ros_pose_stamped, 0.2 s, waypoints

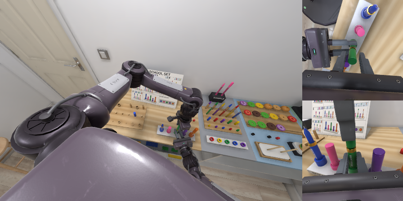R 438 32 65, 71 67 -22, 68 -73 0, 18. L 438 33 134, -1 0 -100, 76 65 -1, 31. Base. Head 34 53. Camera 118 41 769, 50 34 -80, 55 -83 0
right_pose: {position: {x: 0.4376, y: 0.0325, z: 0.0655}, orientation: {x: -0.725, y: -0.287, z: -0.582, w: 0.230}}
right_gripper: {position: 0.0177}
left_pose: {position: {x: 0.4382, y: 0.0331, z: 0.1344}, orientation: {x: -0.419, y: -0.908, z: 0.004, w: 0.004}}
left_gripper: {position: 0.0314}
base: {forward: 0.0000, left: 0.0000, turn_left: 0.000}
head: {pan: 0.587, tilt: 0.921}

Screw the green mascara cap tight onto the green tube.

right_pose: {position: {x: 0.4374, y: 0.0320, z: 0.0655}, orientation: {x: -0.725, y: -0.288, z: -0.582, w: 0.230}}
right_gripper: {position: 0.0000}
left_pose: {position: {x: 0.4385, y: 0.0325, z: 0.1346}, orientation: {x: -0.419, y: -0.908, z: 0.004, w: 0.004}}
left_gripper: {position: 0.0164}
